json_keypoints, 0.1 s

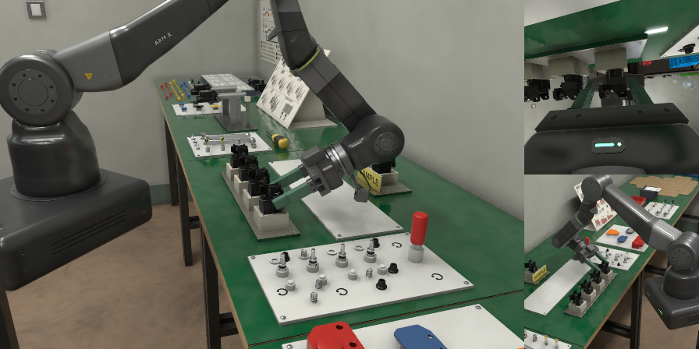R 298 -332 61, -56 68 -47, -78 -63 0, 64. Base. Camera -393 -738 406, 79 50 -35, 54 -84 0
{"arm": {"points": [365.3, -413.6, 117.4, 331.1, -305.1, 60.7, 265.7, -358.2, 61.0]}, "base": [0.0, 0.0, 0.000]}

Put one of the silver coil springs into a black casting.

{"arm": {"points": [366.1, -414.4, 118.9, 331.9, -305.9, 62.0, 266.6, -359.1, 62.3]}, "base": [-0.2, -0.1, 0.000]}
